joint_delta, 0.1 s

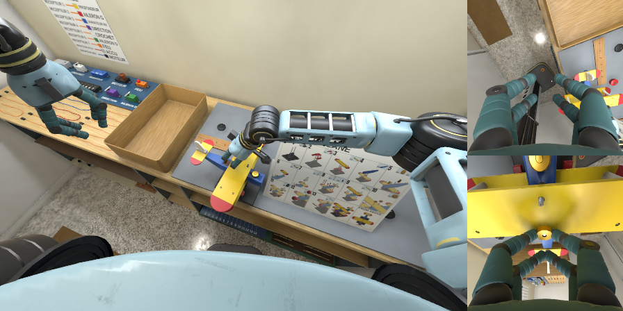R joints 82 28 -96 110 -109 61 111, 428 38 211, 17 36 -92, -90 43 0, 16, tips 19 -17 130, 19 15 130, -19 5 127, -19 -5 127. L joints 113 85 -86 120 -74 112 1, 359 357 416, 0 0 -100, 80 -60 0, 26, tips 19 21 131, 19 -21 131, -19 -21 131, -19 21 131. Torso joints 856. Base. Head 5 57. Camera 125 8 692, 54 4 -84, 8 -100 0

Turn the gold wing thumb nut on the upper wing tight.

R502491496522439532668485t500521490i500473486m500482489r500518489 L500500500501500500501501t500501500i500500500m500500500r500500500 B500500500
